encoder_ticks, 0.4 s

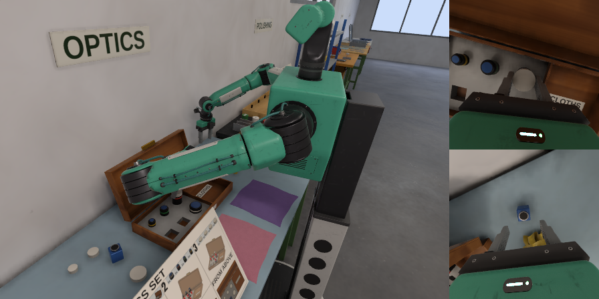R joints 81 61 -107 99 -99 66 -120, 553 -391 130, 1 0 -100, -34 -94 -1, 68. L joints 68 24 -105 107 -137 77 -89, 505 51 79, 33 4 -94, -6 -100 -7, 45. Torso joints 773. Base. Camera 46 898 829, 25 -84 -48, -95 -32 6
2966,2745,833,3169,921,2794,678,68,2820,2324,850,3268,484,2927,1031,45,773,0,0,2048

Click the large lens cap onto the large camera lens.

2966,2745,833,3169,921,2793,678,68,2810,2320,844,3255,474,2917,1031,36,773,0,0,2048
